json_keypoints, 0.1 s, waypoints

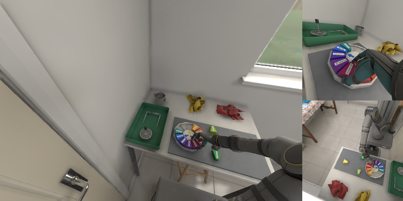R 409 25 42, -25 44 -86, 87 50 0, 36, tips 13 6 105, 12 72 106, 5 37 54. Base. Camera 19 182 704, 70 21 -69, 29 -96 0
{"arm": {"points": [439.1, -27.6, 145.9, 384.9, 10.9, 42.2, 433.3, 38.8, 42.3], "thumb": [12.7, 6.0, 104.6], "index": [12.4, 72.0, 105.6], "middle": [5.2, 36.9, 54.0]}, "base": [0.0, 0.0, 0.000]}

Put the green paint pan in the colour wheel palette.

{"arm": {"points": [440.5, -27.6, 146.1, 383.9, 9.5, 42.7, 435.1, 39.3, 42.4], "thumb": [12.7, 4.0, 104.6], "index": [12.4, 74.3, 105.6], "middle": [5.2, 36.9, 58.3]}, "base": [0.2, 0.7, 0.001]}
